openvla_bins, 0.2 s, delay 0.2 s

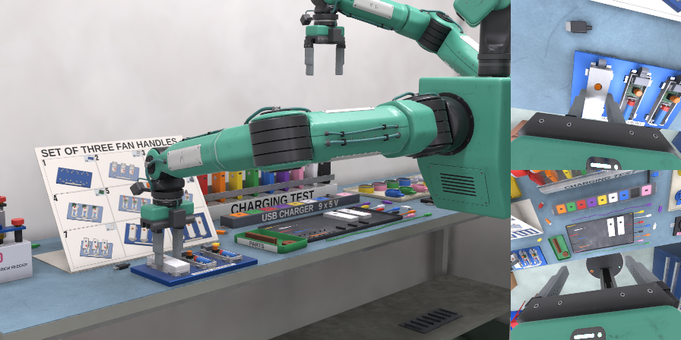R 190 -272 1928, 0 99 15, 73 -10 67, 110. L -189 191 1525, -1 99 16, 73 -10 68, 37. Base. Camera 1255, 0 -99 -15

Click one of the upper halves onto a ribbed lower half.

128 128 128 128 128 128 255 128 123 127 128 128 128 63 128 128 128
